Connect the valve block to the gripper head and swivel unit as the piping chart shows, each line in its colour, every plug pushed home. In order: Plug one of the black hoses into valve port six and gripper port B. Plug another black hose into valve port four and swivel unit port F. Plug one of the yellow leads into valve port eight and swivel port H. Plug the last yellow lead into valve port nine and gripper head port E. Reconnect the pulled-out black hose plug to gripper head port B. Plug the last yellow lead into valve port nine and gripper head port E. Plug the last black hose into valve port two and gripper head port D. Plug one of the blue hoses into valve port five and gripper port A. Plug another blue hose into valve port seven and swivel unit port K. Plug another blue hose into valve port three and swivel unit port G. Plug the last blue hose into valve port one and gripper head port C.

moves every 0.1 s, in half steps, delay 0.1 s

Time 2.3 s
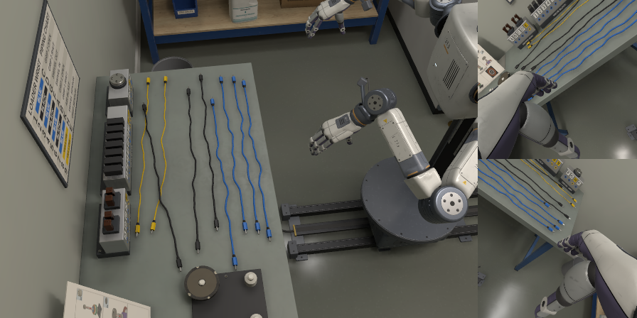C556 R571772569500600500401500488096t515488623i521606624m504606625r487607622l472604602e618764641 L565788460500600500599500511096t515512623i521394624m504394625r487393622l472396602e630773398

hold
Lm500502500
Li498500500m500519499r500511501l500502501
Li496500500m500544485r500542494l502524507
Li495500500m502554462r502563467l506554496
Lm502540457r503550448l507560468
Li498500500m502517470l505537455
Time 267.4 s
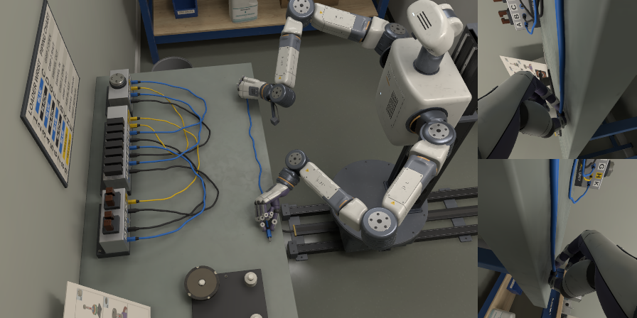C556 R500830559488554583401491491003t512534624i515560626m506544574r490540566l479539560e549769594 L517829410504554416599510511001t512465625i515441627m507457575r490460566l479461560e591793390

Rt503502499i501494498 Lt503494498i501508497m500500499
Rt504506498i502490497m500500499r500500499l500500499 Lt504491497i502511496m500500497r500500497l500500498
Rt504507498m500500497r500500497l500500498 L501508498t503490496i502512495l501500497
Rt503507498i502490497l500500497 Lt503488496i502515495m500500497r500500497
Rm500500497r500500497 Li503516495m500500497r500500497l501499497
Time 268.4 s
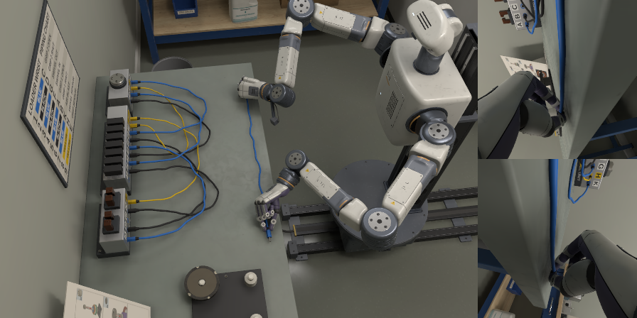C556 R500829559487554583401490491000t513538623i516558626m506544567r490540560l479540554e549769594 L517829410504554416599510511000t513462624i516443627m507457567r491460559l479460554e591793390

R500502502i502487495m500500497r500501498l500500498 L501504498
R500496500 L501498498
R500488500 L502490500t502489497i502516494m500499498r500499499l500499498
R502478500500494500500t502508498i502490497m500501498r499501498l500501499 L502480501500506498500
R503472497500486500500t501505499i501494498r499501499 L502472501500512500500t501491497i501511496r500499499
R505468495500478500500t501504499i501495499m500500501l500501500 L503466505500520500500t502492498i501507498r500499500l500500501
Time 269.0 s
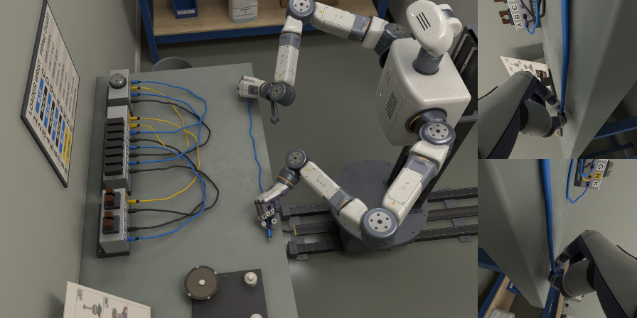C556 R500827559487554583401491490000t514537624i516556625m507545564r490541557l479540552e550767595 L517827410504554416599509510000t513464625i516445626m507456564r490459557l478458551e592792390

R505464495500472500500m500499502r500500502l500500501 L502464508500526500500m500500502r500499501
R505462495500468500500m500499502l500500502e524464542 L502462508500530500500r500500502l501501502
R505464495500466500500m500499502e527466543 L504462507500532500500m500500503l501501502
R505464495500466500500 L504464507500532500500
R505466495500470500500 L503466505502528500500t502492498
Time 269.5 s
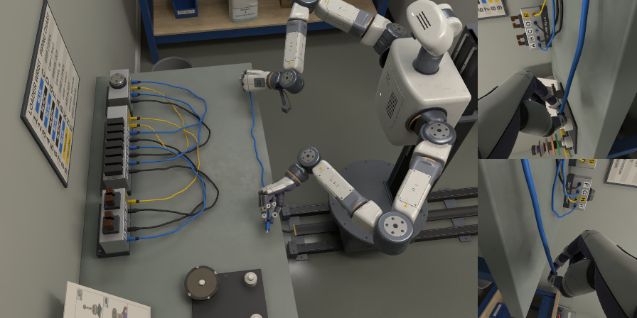C556 R501818558466554577407491466000t514536624i516556626m507544566r490542559l478541553e555760604 L517818412484554417599509487000t514464625i516444626m507456566r490458558l479459553e600787384

R503474495500478500500 L501474504502522500500t502493498
R501484498500486500500 L501484504500514500500
R502492500500492498500 L500494500r500500501
L500496500500502500500
R500500500
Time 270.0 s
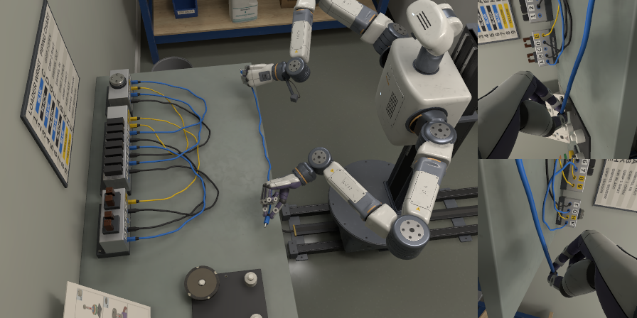C556 R501812556453554570414492449000t514536624i516557626m507544567r490542559l478541553e560757611 L517812413471554421595509471000t514464625i516444626m507455567r490458559l479459553e607785380

L500500500
hold
hold
hold
R498502500t499505499r500500501
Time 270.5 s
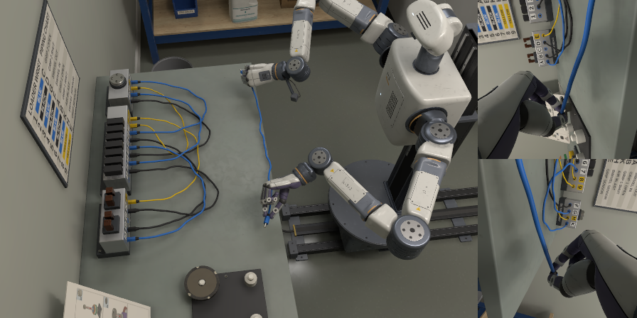C556 R501812556453554570414492449000t514536624i516557626m507544567r490542559l478541553e560757611 L517812413471554421595509470000t514464625i516444626m507455567r490458560l479459554e607785380

hold
Lt500493498
hold
hold
B502500500
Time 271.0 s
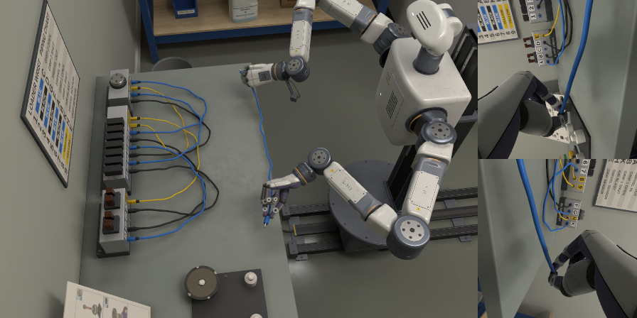C556 R501813556453554570414492449000t513536624i516557626m507544567r490542560l478541554e560757611 L517812413471554421595509470000t514464625i516444626m507455567r490458560l479459554e607785380

B510500500
B524500500
B539500500
B551500500
R494504501500500500500 B559500500
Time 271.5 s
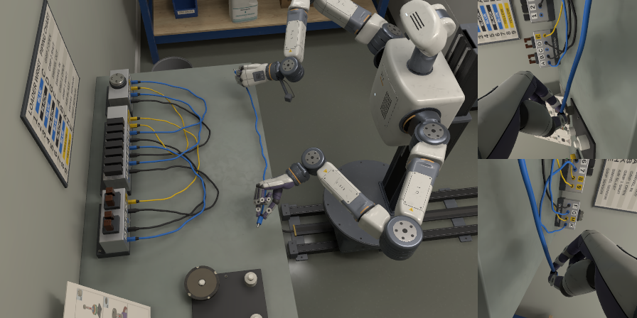C556 R493812556453554570414491449000t513536624i516557626m507544567r490542560l478541554e551757610 L509812412470554421595509470000t514464625i516444626m507455567r490458560l479459554e599785379

B563500500
B562500500
B558500500
B550500500
B538500500
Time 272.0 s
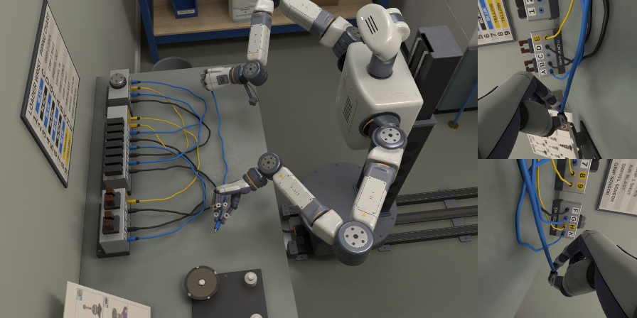C556 R461813552453554570414491449000t513536624i516557626m507544567r490542560l478541554e520757607 L477812409471554421595509470000t514464625i516444626m507455567r490458560l479459554e567785376

B524500500
hold
hold
hold
hold
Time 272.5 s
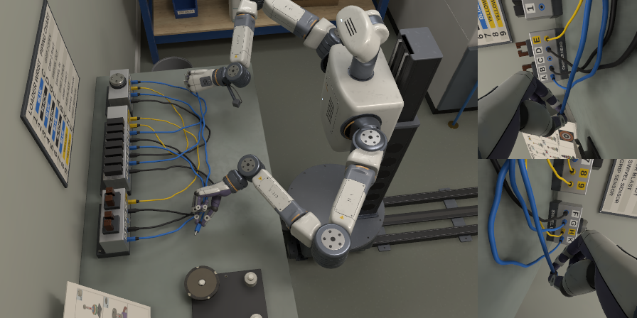C556 R450813551453554570414492449000t513536624i516557626m507544567r490542560l478541554e509757606 L466812407471554421595509471000t514464625i516444626m507455567r490458560l479459554e556785374

hold
hold
hold
hold
hold
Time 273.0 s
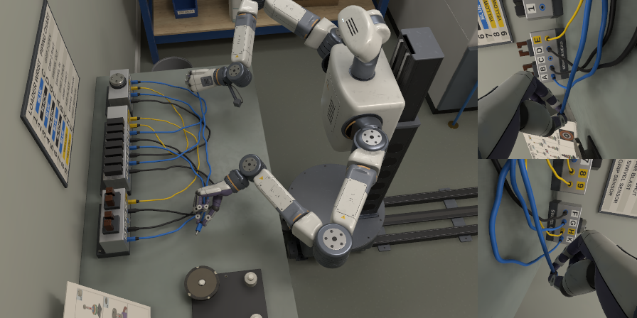C556 R450813551453554570414491449000t513536624i516557626m507544567r490542560l478541554e509757606 L467812407471554421595509470000t514464625i516444626m507455567r490458560l479459554e557785374

hold
hold
hold
R494498491501496498500 L494498493500504500500
R487496478504490493500 L486496485500512498500
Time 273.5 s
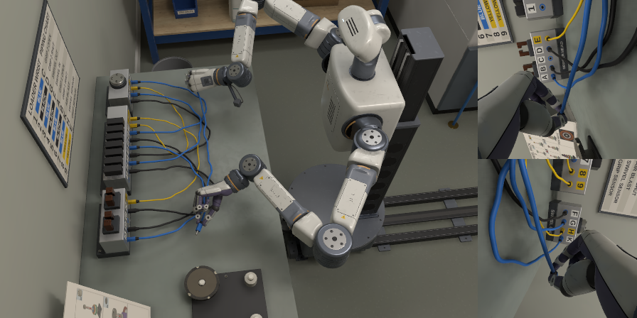C556 R450813551453554570414491449000t513536624i516557626m507544567r490542560l478541554e509757606 L467812407471554421595509470000t514464625i516444626m507455567r490458560l479459554e557785374

R476490460507480488500 L475492473501520498500
R466486444509474486500 L465488467501528496500t500492498i502509497
R461486429510470483500t501506498 L459486467501532496500t500491497i502510496r500500499
R458486418512466483500t501507498i501493498r500500499e484478450 L456486469501536496500t500490497i502511496m500500499r500499498l500500499
R459486407511464485500t501508497i501492497m500501499r500501498l501500499 L453486476501536496500t501488496i502512496m500500498l500499498
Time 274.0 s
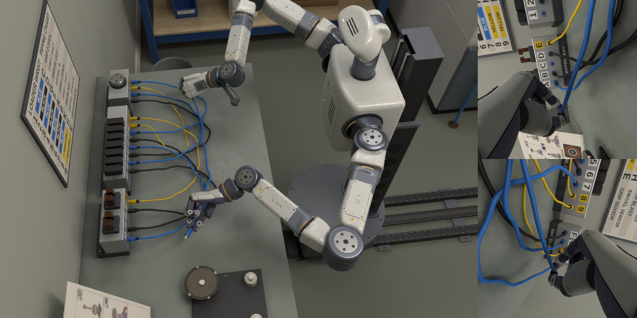C556 R443810540447555565424504435000t513536624i516557626m507544567r490542560l478541554e507755600 L459810401458555428588506454000t513464625i517445626m507455567r490458560l479459554e563783371

R464484400509464488500t501508497i501490496m500501498l501500498 L455486484501536496500t502487496i502513496m500500497r499499498
R467486395507466488500t501509497i501489496m500500497r500501498 L457486494501536496500t502486496i502514495r499499498
R469488394506466490500t502511496i502489496m500500497e482494432 L459488499501536496500t503487496l500500499
R474492391503466493500r500501498l500501499e484498432 L460490505501534498500t503486496m500500499
R477494393501468496500e484506434 L462494511501532498500r500500499
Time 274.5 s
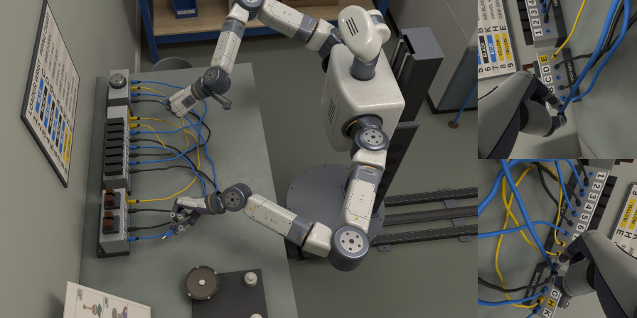C556 R434807513436556552449518416000t513537624i516556625m507544564r490543557l479541552e502752584 L447807399441558444570503428000t513463625i517445626m507455564r489457557l478458552e565781371

R480498392499470496500t503510497i502488496e484514434 L464496515499530496500
R482498391497470497500e487516435 L465500518499530496500
R484500389495468497500e489520435 L468500520501530498500t503490497i501511496
R486500388492470500500e491524436 L470500521501530498500i501510497
R488500390490470500500e491530436 L473500525499530496500t502493498i500508498m500500501r500500501l501500501
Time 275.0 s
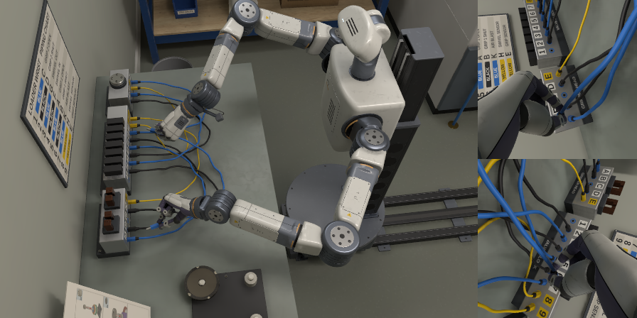C556 R428806484426559532474519405000t514536624i517555626m507545563r490543556l478542551e498754566 L437806403429560462548501412000t513463625i517445626m507455563r490457556l478459551e558779373

R491500391489470498500e495530435 L473498527499528496500m500500502r500501502l501501502
R490502396487472497500e497536435 L473502527501528496500t502492498i501509497m500500503r500501502
R489506402485476499500 L475506524501526498500r500501502
R486516423484480500500 L476514518500520498500
R482522451484486500500e494560475 L476522510500512498500
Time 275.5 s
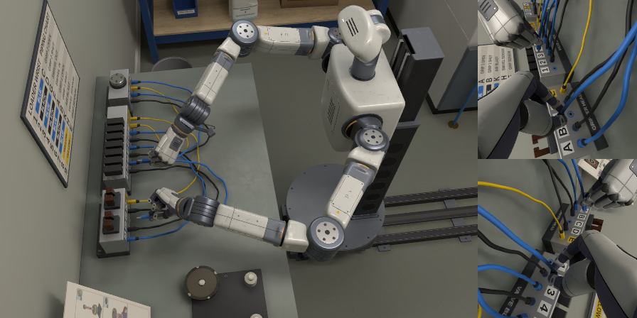C556 R425806456422562508498510401000t514536624i517555626m507545563r490543556l478542551e497763549 L430806410424562481525501403000t513464625i516445626m507455566r490458558l479460553e549782378

R480524478485494499500e494556491 L479522505500506500500
R484522493490498500500e496540501 L484518502
Rt502508498i501492497e497522503
Rt502505499i500495498m500500501r500499501l500499501 L498502499
Rt502505499m500500502r500499502l500499502
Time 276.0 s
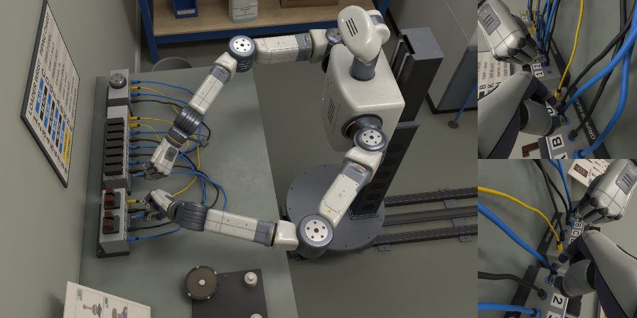C556 R421811448422563497504500400000t514536624i517555626m507545563r490543556l478542551e496774545 L426811412424563485519500402000t513464625i516445626m507455566r490458559l479460553e544785381

R500502502m500500503r500499502
Rr500499502
hold
hold
R502500500 L502498501
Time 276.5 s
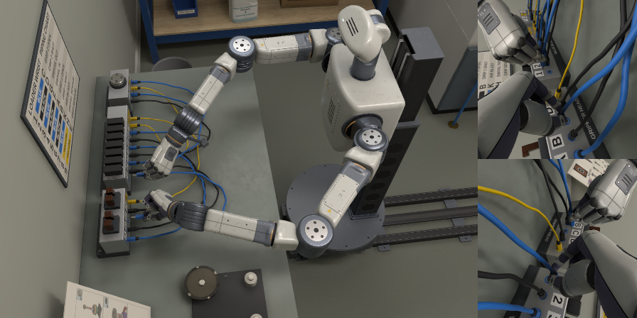C556 R421811448422563497504500400000t514535624i516555625m507545566r490542559l478541553e496774545 L425811412423563485519500402000t513464625i516445626m507455566r490458559l479460553e544785381

hold
hold
hold
R497506497500500498500 L498506500500500498500
R495512495499500496500 L494514501499498496500
R492520492501500496500e502528481 L491522504501498496500
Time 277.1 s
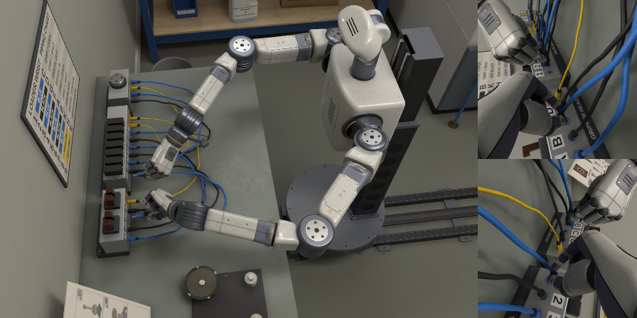C556 R421812448422563497504500400000t514535624i516555625m507545566r490541559l478541553e496775545 L426811412424563485519500402000t513464625i516445626m507455566r490458559l479460553e544785381

R488520493501500496500e504532481 L489522505501498496500
R488518495 L488516503
R489508498 L490510500500500498500
R492500500 L491502498
R492498502 L493500496
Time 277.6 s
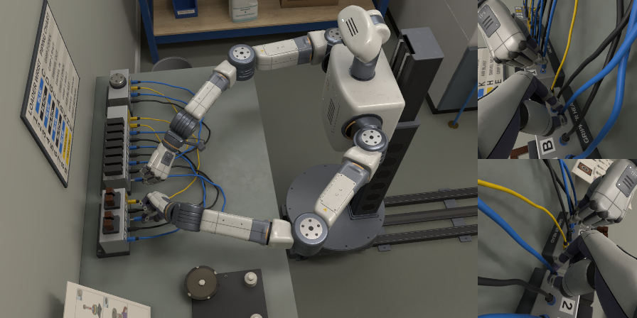C556 R419816447424565497504500400000t514535624i516555625m507545566r490541559l478541553e497780541 L423816412426565485520500402000t513464625i516445626m507455566r490458559l479460553e541786383

R495498503 L494500493
R495500503 L497500495e496492501
R495502503501500504500 L497500497497500503500
R496500501504498507500 L498500499494502508500
R498500500508494517500 L498502500489506515500
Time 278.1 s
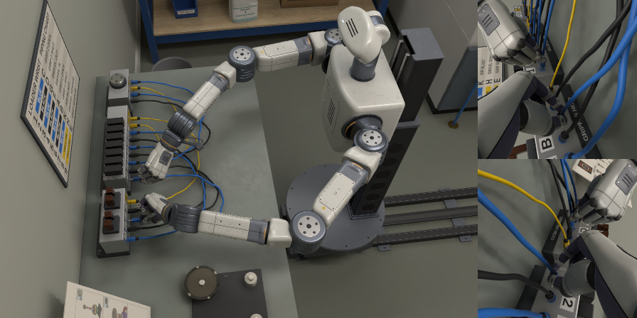C556 R417816448424565497504500400000t514535624i516555625m507545566r490541559l478541553e497781540 L422816411426565484520499402000t513464625i516445626m507455566r490458559l479460553e540785384

R502504500510492524500 L500504500485508522500
R502508500511492528500 L500506502483508525500
R501506498513492530500e496524511 L501506504481508525500e510512491
R501506498513492530500 L500504502481510525500
R500506500511492528500e499532513 L500506500481510525500
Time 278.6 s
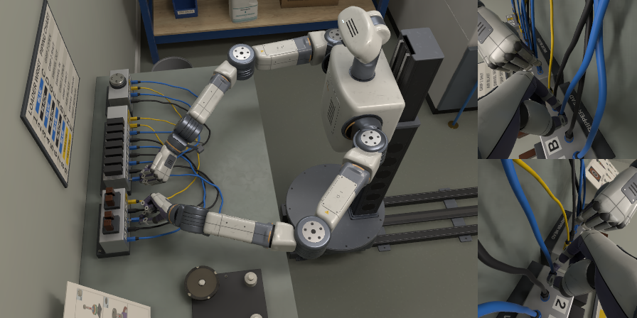C556 R417816447412548497510511401000t515535624i516555625m507545566r490541559l478541553e496782543 L421816412414548482515489402000t514465625i516445626m507455566r490458559l479460553e544788382

R499506502510494524500 L500508500485508522500t501490497m500501501l500500501
R498504500509496519500 L498504500488506517500t501491497
R498504500505498511500 L498502500492504510500t501490497i501509497
R498502500t499507498i501494498l501500501 Lt501489497i501511497m500500499r500500499l501500499
Rt499506498i501495498m500500501 L498500500t502487496i502512496m500499498r500499498l501499498
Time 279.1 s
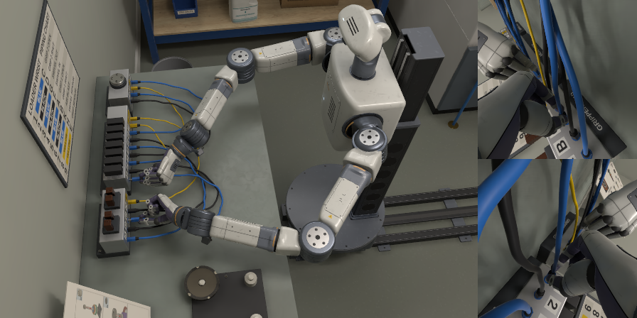C556 R417816447405531495511521403000t515535624i516555625m507545566r490541559l478541553e496787545 L421816412406531482511479403000t514464625i516445626m507456567r490458559l478460554e547792380

Rt499507498 Lt501486496i502513495m500499497
Rt500508498i501493498 Lt502485496i503514495r500499498l500499499
Rt500506499i501495499 Lt502484495i503515495m500500498
R496500501t500507498i501493498 L496500499l500500499
R494502501t500508498i501492498m500500499r500501499l500500499 L494500499
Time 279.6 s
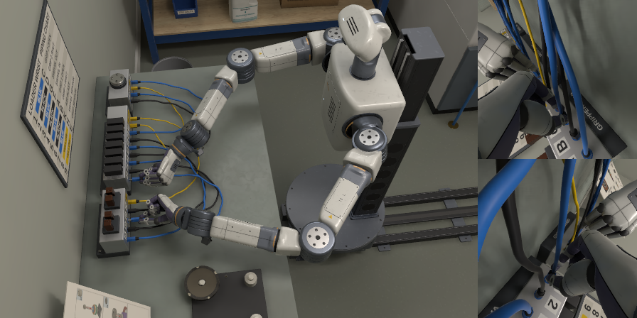C556 R417816447405530495511520403000t514535624i516556625m507545567r490541559l479541554e496788545 L421816412406530482511479403000t515464625i518445627m507455564r490457557l478458552e547792380

R490502502t500509497i501491497m500500498r499501498 L490500500
R488502501t500510497i501490497m500500497l500500498 L487502499
R484502502t500511496i502489496r500501498 L485502497
R482504502t500512496l500501499 L483504498
R480504503m500500499l500501499 L484504500
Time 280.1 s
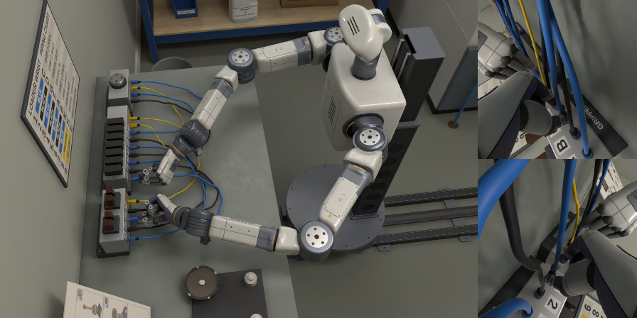C556 R416816447405530495511520403000t514535624i516555626m507545564r490542557l478541552e496787544 L420816411406530483511479403000t515463625i518445627m507455563r490457556l478459551e546793381

R481504505 L481502498
R477506506 L477504497
R475506506 L475506498
R474506504 L475506498
R475508506
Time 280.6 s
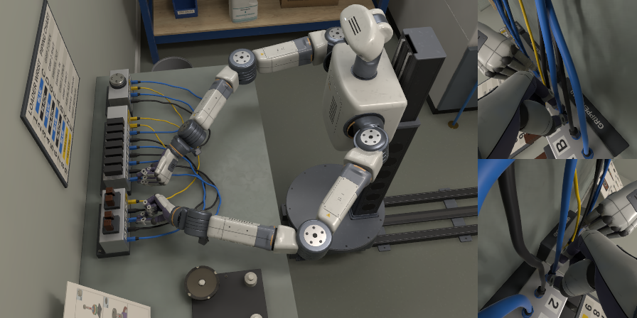C556 R415816447405530495512520403000t514535624i517554625m507545563r490543556l478542551e497787543 L419816411406530483511479403000t515463625i518445627m507455563r490457556l478459551e544794382

R477508506t502512496
R484506504 L485506497
R489506505 L487504499
R493504504 L492504500
R496504501 L496504499
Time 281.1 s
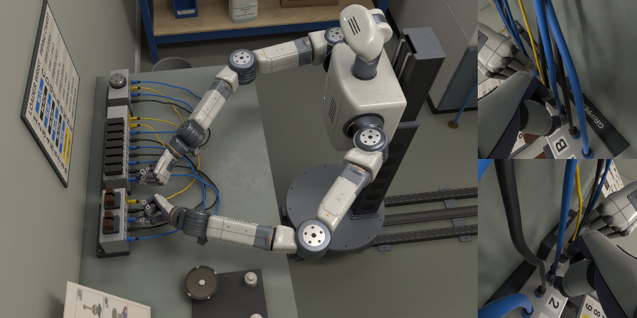C556 R414816447405530495512520403000t515535624i517555625m507545563r490543556l478542551e497787543 L418816411406530483511479403000t515464625i518445627m507455563r490457556l478459551e544794382

R500502500 L498502500
L498502500
L498502500
Rt502509498i501492497
Rt501506499i500495499m500500501l501499501
R500502500r500499501
R502502500t501503499i500498499m500499503r500498502 L500502500t501490497i500510496m500500502r500501501l500500501
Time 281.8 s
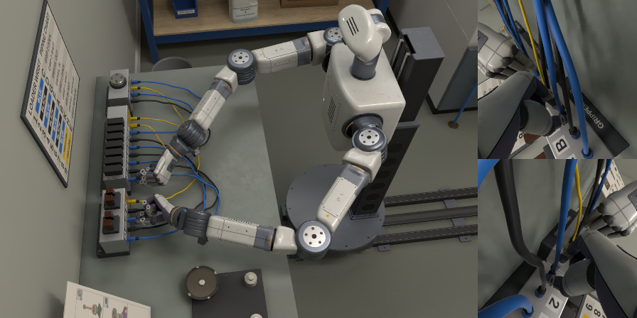C556 R414816447405530495511520403000t514535625i516555626m507545563r490543556l478542551e496787543 L419816411406530483511479403000t515464625i518445627m507455563r490457556l478459551e545793382

R502500500t501499499i500504499m500500504r500497504l501498505 L502500500t501499498i499500498m499501507r500503504l501502505
R502496500t501495500i499508500m499499508r500499505l500499504 L502496500t501506499i498492499m499502508r500502508
R504488501t501495500i499508500r500499504l500499503 L502488501t501506500i498491499m500501508r500501507l501502507
R508474500m500500505l500500502 L507474503t500506500i498491499m500500502
R513466501r500500502 L513464503t500502500m500500502r500500502l500500503
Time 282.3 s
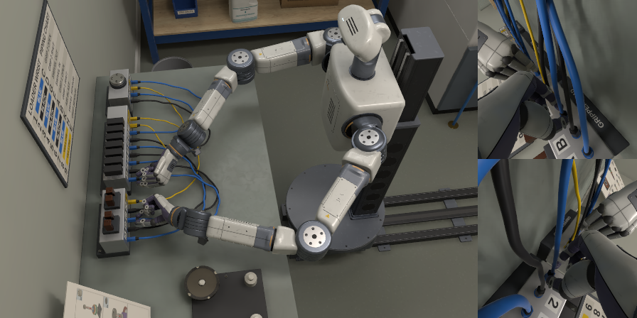C556 R415815447405530496511521403006t515531624i515562626m506543572r490540562l479540556e496787544 L419815411406531483511479403004t515468624i516440625m506457572r490460564l479461557e545793381

R523456503i500501500m500500502r500500502l500500502 L525456502i499497500m500499502r500500501
R534450504r500500502l500500502 L535452502i500501501r500500501e528470479
R534454504r500500502e493472524 L536456504e528468479
R528470504l500500501e498476519 L526468504
R513486503 L513486501
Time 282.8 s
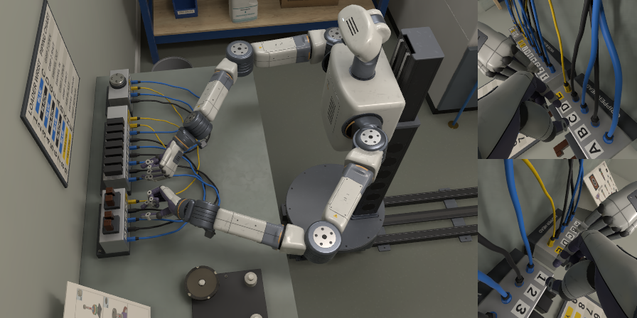C556 R421805448405530495511520403009t515530624i515564625m506544575r490540565l479539559e495781548 L426804412406530482511479403009t515470624i515435626m506456574r490460566l479461560e550787377

hold
L500500500
hold
R502498500t500494500i500506500 L502498501t500506500i500494500
R510494500t500486500i500514500 L511494502t500514500i500486500
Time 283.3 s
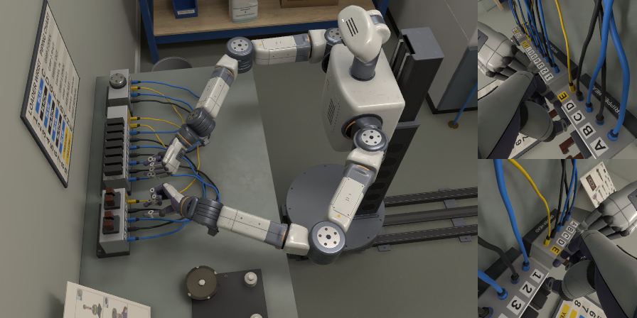C556 R423803448405530496511521403009t515530624i515564625m506544575r490540566l478539559e495779549 L427802412406531483511479403009t515470624i515436626m506456574r490460566l479461560e552785377

R523488501 L521488501
R540478505 L540478503
R557470507 L557470507
R566466509 L568466509
R572464510 L570464508
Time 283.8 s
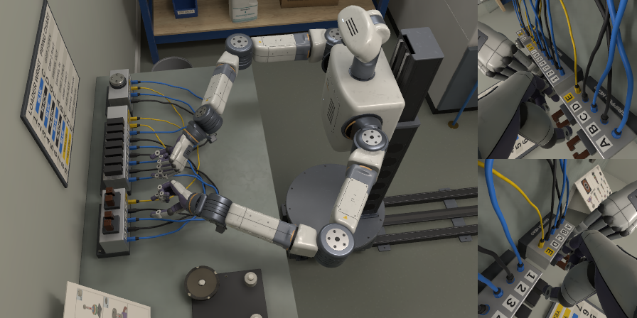C556 R431799449405530495511520403030t515516624i515578626m506544575r490540566l478539559e495777553 L435798413406530482511479403029t515484624i515422626m506456575r490460566l479461560e558783373

R570464508 L570464508
R570464508 L570464508
R567464507e502470510 L568464509
R563466508 L562466508
R547476505 L547476505
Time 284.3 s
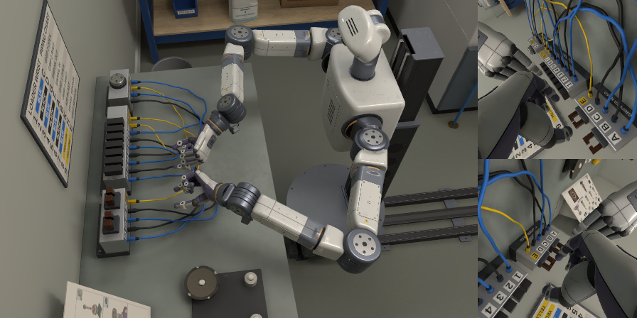C556 R449789451405530495511520403030t515516624i515578626m506544575r490540566l478539559e495772558 L453789415406530482511479403030t515484624i515422626m506456575r490460566l479461560e573780369

R530486503 L531486503
R515494501 L515494501
hold
hold
hold
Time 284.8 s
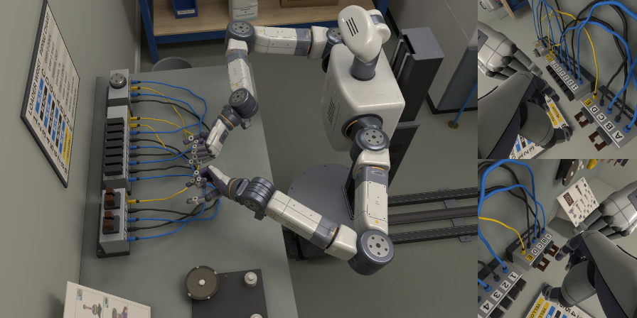C556 R456786452405530495511520403030t515516624i515578626m506544575r490540566l478539559e495769558 L461785416406530482511479403030t515484624i515422626m506456575r490460566l479461560e579780367

hold
hold
R500498500
hold
hold
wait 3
